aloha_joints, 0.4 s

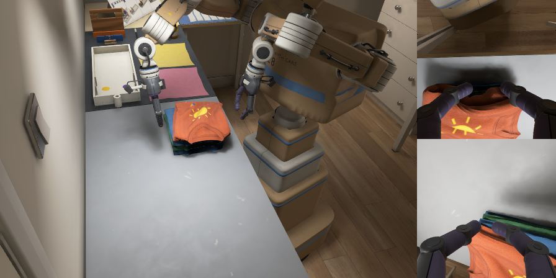R joints 115 6 -129 58 -44 46 -92, 537 -101 884, 3 36 -93, -33 -88 -35, 13, tips 0 -15 146, 0 15 146. L joints 122 -13 -94 117 -73 8 113, 265 -14 873, 21 -7 -98, 33 95 0, 36, tips 0 27 146, 0 -26 146. Torso joints 389. Base. Camera 946 727 1584, -45 -61 -65, -82 57 4
[2.121, -0.235, -1.634, 2.033, -1.279, 0.136, 1.967, 0.29, 0.000, 0.027, 0.146, 0.000, -0.026, 0.146, 2.012, 0.103, -2.249, 1.015, -0.773, 0.804, -1.597, 0.10, 0.000, -0.015, 0.146, 0.000, 0.015, 0.146, 0.389, 0.000, 0.000, 0.000]

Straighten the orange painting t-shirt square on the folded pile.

[2.172, -0.226, -1.635, 2.032, -1.245, 0.179, 1.967, 0.29, 0.000, 0.026, 0.146, 0.000, -0.025, 0.146, 2.030, 0.104, -2.252, 1.014, -0.782, 0.823, -1.599, 0.11, 0.000, -0.015, 0.146, 0.000, 0.015, 0.147, 0.388, 0.000, 0.000, 0.000]
